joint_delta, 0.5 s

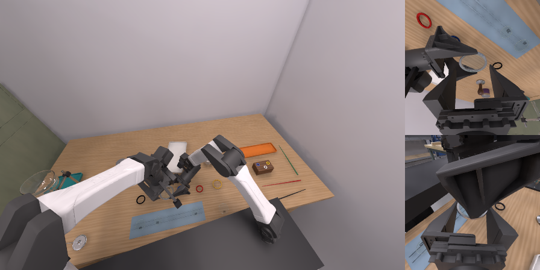R joints 30 51 95 36 15 92, 330 57 880, -49 83 -26, 87 49 -7, 64. L joints 42 15 103 52 103 74, 327 58 903, 27 7 -96, -54 84 -9, 75. Camera 32 -24 1510, 68 -21 -70, -29 -96 0

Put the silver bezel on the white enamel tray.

R500500500500500500490 L567472539471640558500
